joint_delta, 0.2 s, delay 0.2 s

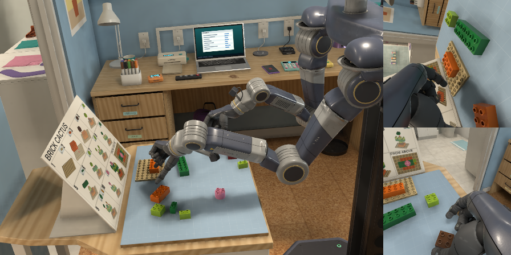R joints -23 2 -2 120 -22 -77 75, 469 -90 904, 39 43 -81, 75 -67 0, 36, tips 15 12 125, 15 82 125, 6 44 74, -10 40 66, -22 39 60. L joints -7 39 10 74 30 -76 -98, 652 103 903, 61 7 -79, -11 99 0, 52, tips 15 -1 124, 15 -92 126, 6 -44 74, -10 -40 66, -22 -39 60. Torso joints 571. Base. Camera 518 1197 1606, 1 -89 -45, -100 3 -8

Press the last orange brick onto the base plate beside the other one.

R500500500500500500500499t500500500i500500500m500500500r500499500l501500500 L580555498401615384292499t500500500i500500500m500500500r500500500l500500500 B500500500
